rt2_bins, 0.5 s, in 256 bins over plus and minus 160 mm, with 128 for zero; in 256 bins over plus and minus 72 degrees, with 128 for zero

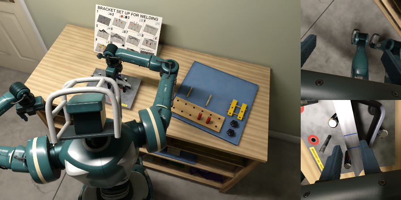R 502 -142 114, 0 0 -100, 83 -55 0, 30. L 347 270 156, 0 0 -100, 0 -100 0, 110. Base. Camera -363 -70 1200, 52 -17 -84, -29 -96 1

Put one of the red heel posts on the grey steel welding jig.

0 64 54 134 128 128 123 185 128 128 128 128 128 128 0 128 128 128
